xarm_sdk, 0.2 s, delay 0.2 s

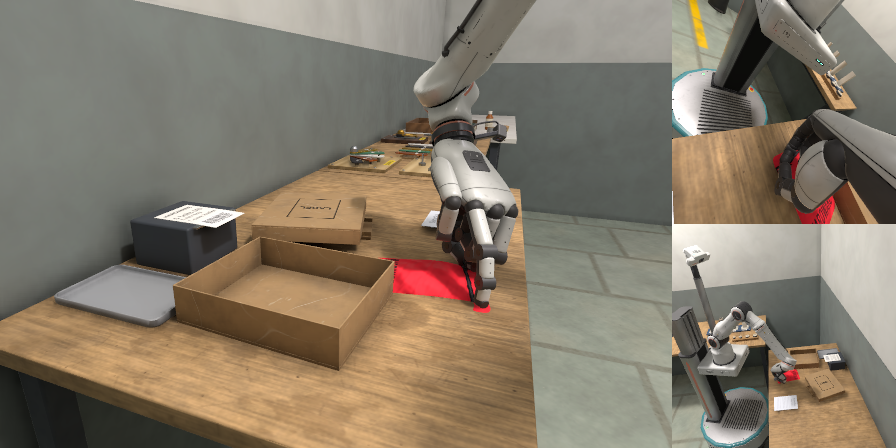R 484 -57 3, 11 10 -99, -79 62 -3, 0, tips 22 58 154, 27 73 156, 9 64 89, -19 166 165, -31 59 72. Base. Camera 303 551 283, 54 -78 -33, -82 -57 1
arm.set_servo_cartesian([483.6, -57.0, 2.8, -178.5, 8.2, -128.0])
arm.set_gripper_position(0)
arm.move_thumb(22.2, 57.6, 154.1)
arm.move_index(26.8, 72.7, 155.9)
arm.move_middle(9.1, 64.1, 88.9)
arm.move_ring(-18.8, 165.5, 165.2)
arm.move_little(-30.8, 59.2, 72.3)
base.move(0.0, 0.0, 0.0)

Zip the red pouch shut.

arm.set_servo_cartesian([487.3, -61.2, -4.5, -174.9, 6.8, -128.4])
arm.move_thumb(28.6, 80.3, 140.2)
arm.move_index(32.0, 51.4, 141.4)
arm.move_middle(9.1, 64.3, 89.0)
arm.move_ring(-17.3, 155.3, 170.8)
arm.move_little(-30.3, 58.5, 72.5)
base.move(0.2, -0.1, 0.0)
